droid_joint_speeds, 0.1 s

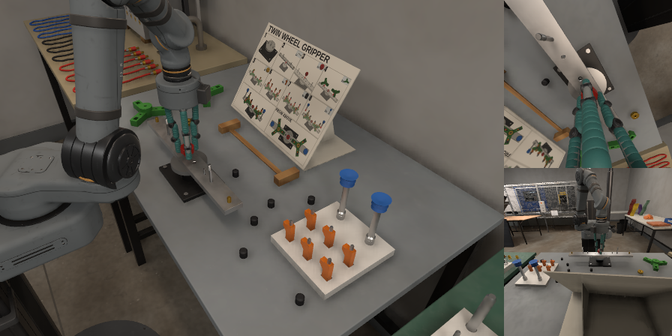R joints 35 -71 12 126 -13 49 103, 411 69 948, -1 -1 -100, -98 -18 1, 34. Torso joints 743. Base. Camera 106 -686 1523, 43 65 -63, 83 -56 0

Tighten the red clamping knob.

[-0.07, 0.09, -0.09, 0.13, 0.05, -0.13, 2.01, 0.83, 0.000, 0.000, 0.000, 0.00]
